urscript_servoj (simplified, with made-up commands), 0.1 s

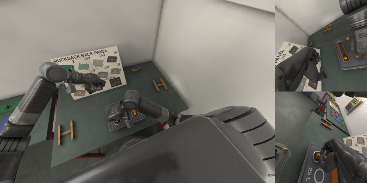R joints 14 15 -43 124 36 -87 -17, 273 21 905, 0 -1 -100, 26 97 -1, 0, tips 17 40 105, 20 52 107, 7 44 66, -10 42 60, -21 40 54. L joints 52 31 -46 103 73 -80 -18, 443 64 1022, 0 -1 -100, -29 96 0, 15, tips 17 -26 106, 17 -68 108, 7 -43 74, -10 -40 66, -21 -39 60. Torso joints 383. Base. Head -23 55. Camera 58 -27 1465, 53 -22 -82, -39 -92 0
right: servoj([0.2412, 0.2700, -0.7568, 2.1691, 0.6345, -1.5129, -0.3004])
right: rq_move(255)
right: set_thumb([0.017, 0.040, 0.105])
right: set_index([0.020, 0.052, 0.107])
right: set_middle([0.007, 0.044, 0.066])
right: set_ring([-0.010, 0.042, 0.060])
right: set_little([-0.021, 0.040, 0.054])
left: servoj([0.9046, 0.5375, -0.8057, 1.8003, 1.2730, -1.3995, -0.3223])
left: rq_move(216)
left: set_thumb([0.017, -0.026, 0.106])
left: set_index([0.017, -0.068, 0.108])
left: set_middle([0.007, -0.043, 0.074])
left: set_ring([-0.010, -0.040, 0.066])
left: set_little([-0.021, -0.039, 0.060])
set_torso([0.383])
set_base([0.000, 0.000, 0.0000])
set_head([-0.3992, 0.9594])

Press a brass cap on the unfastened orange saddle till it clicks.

right: servoj([0.2315, 0.2767, -0.7598, 2.1640, 0.6290, -1.4943, -0.3091])
right: set_thumb([0.021, 0.061, 0.089])
right: set_index([0.024, 0.034, 0.092])
right: set_ring([-0.010, 0.042, 0.059])
right: set_little([-0.021, 0.041, 0.054])
left: set_thumb([0.017, -0.025, 0.106])
left: set_index([0.017, -0.068, 0.107])
left: set_middle([0.007, -0.044, 0.074])
set_base([0.000, 0.000, -0.0003])
